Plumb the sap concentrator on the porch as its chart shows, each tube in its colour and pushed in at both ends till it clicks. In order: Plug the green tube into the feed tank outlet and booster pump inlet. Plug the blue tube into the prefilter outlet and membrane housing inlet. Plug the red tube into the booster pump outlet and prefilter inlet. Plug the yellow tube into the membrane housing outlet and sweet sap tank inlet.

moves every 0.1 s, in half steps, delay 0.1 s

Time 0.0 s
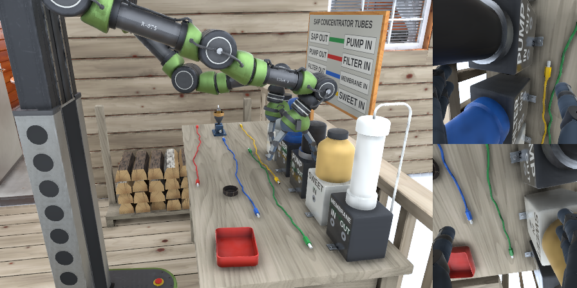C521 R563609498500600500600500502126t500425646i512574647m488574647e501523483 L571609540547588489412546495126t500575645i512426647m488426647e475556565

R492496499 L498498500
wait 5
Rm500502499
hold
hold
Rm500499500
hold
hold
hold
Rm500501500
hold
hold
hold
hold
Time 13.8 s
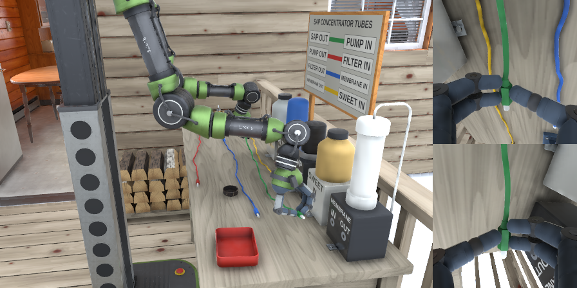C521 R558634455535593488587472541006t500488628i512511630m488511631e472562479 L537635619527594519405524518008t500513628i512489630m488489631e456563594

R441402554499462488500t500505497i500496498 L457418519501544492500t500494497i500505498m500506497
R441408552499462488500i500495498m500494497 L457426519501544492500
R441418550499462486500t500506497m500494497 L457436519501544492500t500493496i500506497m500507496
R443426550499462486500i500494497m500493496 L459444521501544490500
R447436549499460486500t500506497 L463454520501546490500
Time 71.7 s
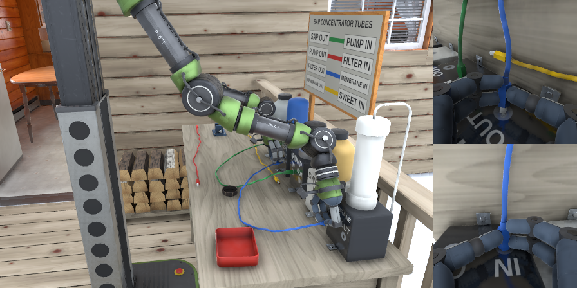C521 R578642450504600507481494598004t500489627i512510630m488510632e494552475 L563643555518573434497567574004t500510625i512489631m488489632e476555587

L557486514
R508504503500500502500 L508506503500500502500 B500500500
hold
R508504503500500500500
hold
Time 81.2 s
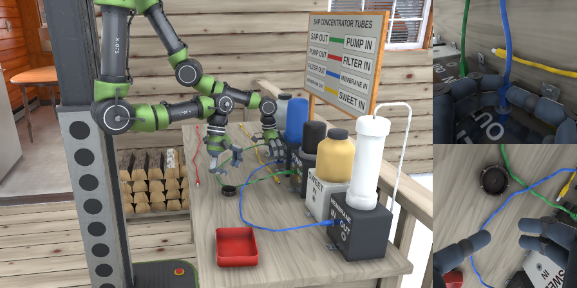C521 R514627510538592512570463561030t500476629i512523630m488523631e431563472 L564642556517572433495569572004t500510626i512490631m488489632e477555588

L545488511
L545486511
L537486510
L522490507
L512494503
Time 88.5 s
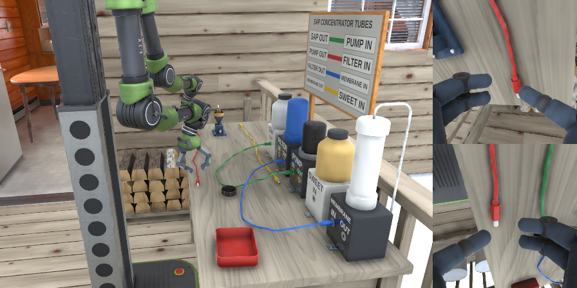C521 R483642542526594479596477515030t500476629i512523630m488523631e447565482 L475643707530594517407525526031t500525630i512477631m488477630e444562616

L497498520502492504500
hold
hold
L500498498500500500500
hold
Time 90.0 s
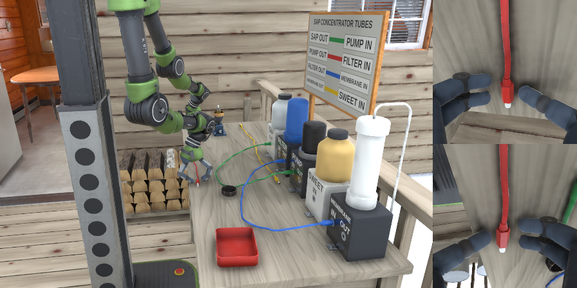C521 R483655543520596478597484518029t500477628i512523630m488523631e451565488 L476655713518596523402516510030t500523628i512477631m488477630e452555630

Rt500497504
Rt500496505 Lt500503503
Rt500494506 Lt500504504
Lt500505505
Rt500498505i500496500m500496500 Lt500500504i500504500m500504500
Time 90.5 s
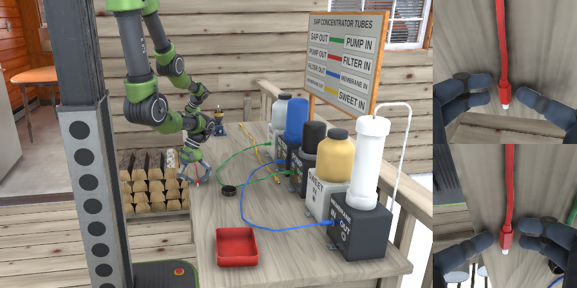C521 R483656542519596479597485518027t500479626i512523630m488523631e451565489 L475655713518596523402516510028t500521627i512477631m488477630e453554632

Rt500501504i500495500m500495500 Lt500498503i500505500m500505500
Rt500501503m500495500 Lt500498502i500505500m500505500
Rt500501503i500495500m500495500 Lt500498502i500505500m500505500
Rt500501503i500495500m500495500 Lt500498502i500505500m500505500
Rm500495500 Li500505500m500505500
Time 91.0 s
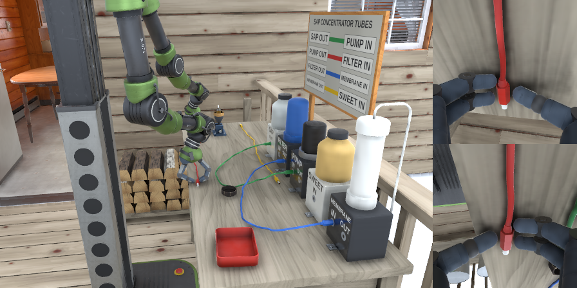C521 R483656543519596479597484518017t500483626i512517630m488517631e451565489 L475655713518596523402516510017t500517627i512483631m488483630e453554632

R504510498t500501504i500496501m500495500 Lt500498503i500505500m500505500
Rt500501504i500496501m500495500 Li500505500m500505500
Ri500496501m500495500 Lt500498502i500505500m500505500
Rt500496503i500496501m500500499 Lt500504502i500499500m500502500
Ri500495500 Lt500499500i500502499m500502498
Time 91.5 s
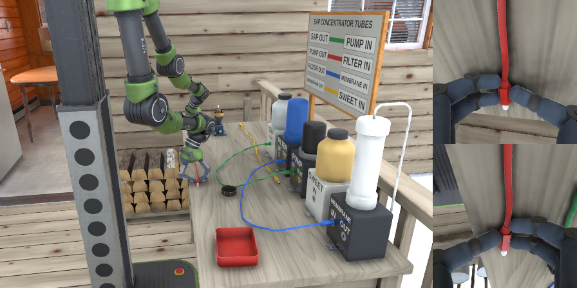C521 R483656543520596480597484518009t500487627i512514630m488512632e451565489 L476655713518596523402516510009t500513627i512487631m488488631e453554632

Rt500501501i500498499m500496498 Lt500498500i500503499m500503498
R500506496 L500504496t500498501
R500482496500498496500 L500480496498500496500
R502452494499496490500 L499450492499502492500
R507428484503484484500 L496424476499510488500t500497499i500504498m500504498
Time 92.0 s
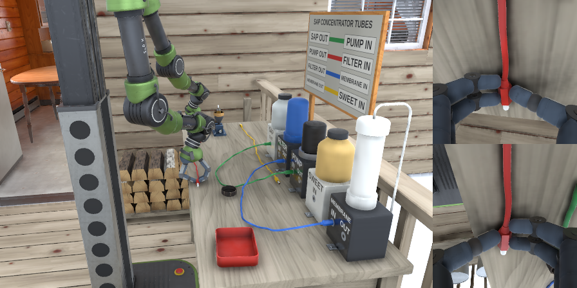C521 R483655543521596479597483518008t500486628i512513630m488511631e451565488 L476655713519596522402517510008t500514628i512488630m488489630e452555631

R510422469505474478500t500503498i500498499m500496498 L493410454501516486500t500495498i500504498
R515424457506464476500i500497499 L492410434501522486500t500495497i500505498m500505498
R517426455506460476500t500504498m500495498 L495412428501524486500t500494497
R521428455506460476500t500504498i500497499 L503416428499524486500i500505497m500506497
R523430456504460476500t500505498i500496499 L510422429499524486500t500494497i500506497
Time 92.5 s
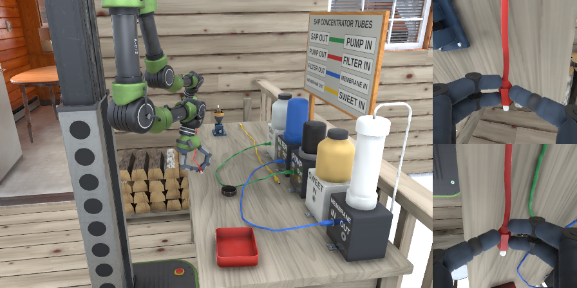C521 R487638536539591491586467538007t500487628i512512630m488510631e443565474 L476636702531593520406527523007t500513628i512489630m488489631e443563611

R523430454505458478500i500496498m500494497 L514426429499526488500t500493496m500507496
R523430454505458478500t500506497i500495498 L515428425501526490500i500507497
R523430452505458480500m500493496 L519430423501526490500
R523430450505458480500t500507496i500495497m500492496 L523432418501526490500t500492496i500507496m500508496
R523432450505456482500i500494497 L527436418501526490500
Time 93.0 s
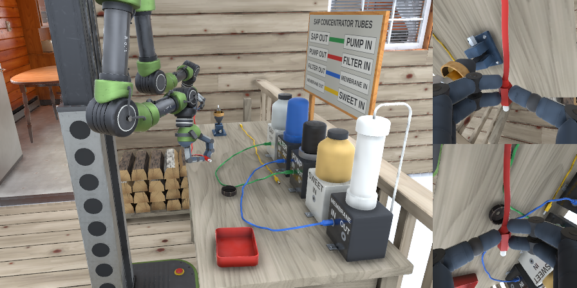C521 R493622527553584510564452560006t500487628i512511630m488510631e435561458 L480620686542590513415534540007t500513628i512489631m488489631e436565595

R523432450505456482500 L533440416501526490500t500491495i500508495m500509495
R525432450503456484500t500508496m500491495 L539444413501528490500
R527432450503456484500 L542448411501528492500t500490494i500509495m500510495
R529434450503454486500t500509495i500493496m500490495 L546452407501530492500
R529434452503454486500 L550456403502530494500
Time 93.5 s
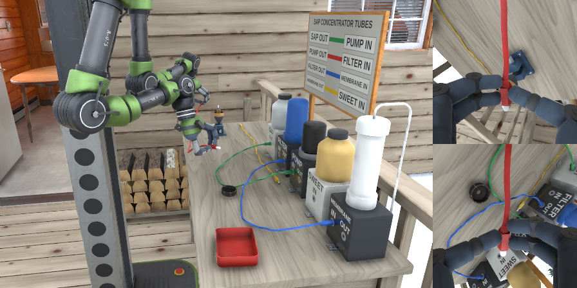C521 R499607517556577531535444575005t500488628i512511630m488510631e420555448 L488607667549587505427538557006t500512627i512489631m488489631e429565583

R531436452503454488500t500510494i500492495m500489493 L556462398500532494500t500489493i500511494m500511493
R533438454501454490500 L561468394500534494500
R537444456499456492500 L569476391500534494500
R540448459498458492500t500511494i500490495m500488493 L571484389500534496500t500489493i500512493m500512492
R544458463498460496500 L575494389498534498500
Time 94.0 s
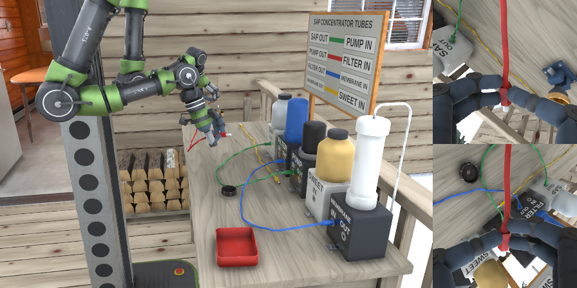C521 R506593508547572551504441580004t500489627i512511630m488510632e400551463 L502600644552585494444540573005t500511626i512489631m488490631e421563578

R546470469496462498500 L575504389496536498500t500488493i500512492m500513492
R551482475496466502500t500512493i500489494m500486492 L577514389496536500500
R551496481494470504500 L577522389496534500500t500487492i500513492m500514491
R556510490492476506500t500513492i500488493m500485491 L577532391496534502500
R560526498492478506500 L575542393494532504500
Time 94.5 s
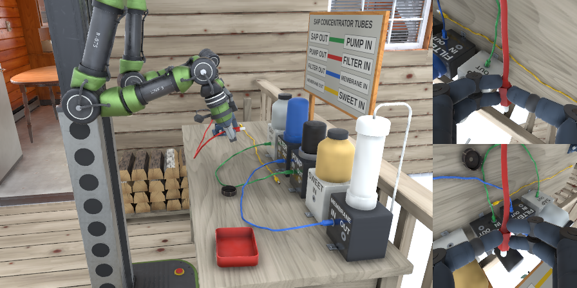C521 R517589502532574559482443580004t500489627i512511631m488510632e410558480 L518602620549585479465541584005t500511626i512489631m488489631e418564584

R565542506491482509500 L572552397494532506500t500486491i500514491m500515491
R569558512491486511500t500514491i500487492m500484490 L570560399493530508500
R571574518489488513500 L568566404493530508500t500485490i500515490m500516490
R575588521489490513500t500515490i500487491m500483489 L566572406495528508500
R576598525489494513500 L561574414495526510500t500484489i500516490m500516489
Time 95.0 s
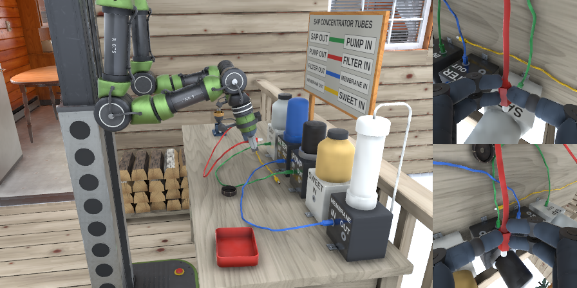C521 R531600504519580557477447581004t500489627i512510631m488510632e430564481 L534614597537586466483543589004t500511626i512489631m488489631e429565591

R576604527489496513500 L555576418495522510500
R574606527491498511500t500516489i500486491 L547572427495520510500
R572608528491498511500t500517488i500485490m500482488 L542572431497518510500t500483488i500517489m500518488
R570610528491498511500 L540570439497516510500
R566608526491498511500 L537566444497514508500
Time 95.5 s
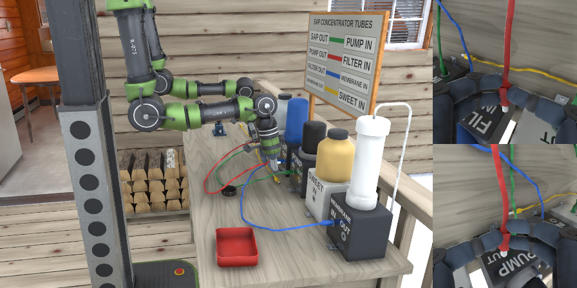C521 R548624510509585552479451584004t500490627i512510631m488510632e452565482 L546631580524588458494545589004t500510626i512489631m488489631e446564591

R556594523493500508500t500518487i500484490m500481487 L531556454497512508500t500482486i500518487m500519487
R543574517 L522544465498510506500
R525544510496502502500 L511526479
R508520505t500519486i500483489m500480486 L503510490t500481486i500519487
Lt500481485m500520486
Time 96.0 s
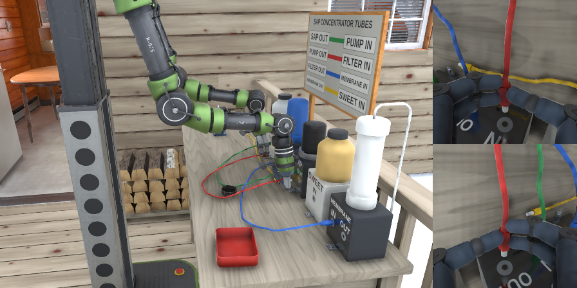C521 R559642514505588548481454586003t500490627i512510631m488510632e470562486 L552642572516588455498546589004t500510626i512489631m488489631e459562589

Rt500520485i500483488m500479485
Lt500480484i500520486m500521485
hold
R506500500500498498500t500521483i500482487m500478484 L506500502500500498500
R520500501501496492500 L524502504499500490500
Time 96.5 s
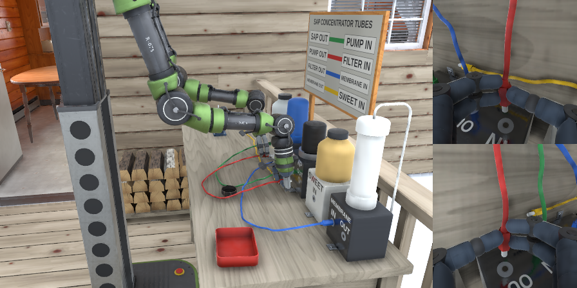C521 R559642515505588548481454587003t500490627i512510630m488510632e471562487 L552642571516588455498546589004t500510626i512489631m488489631e460562589

R530498502501494488500 L536502506501498486500
R530498502 L534502506
R522498503500498494500 L522500503
R514498501 L514498503
R510498501 L512498501
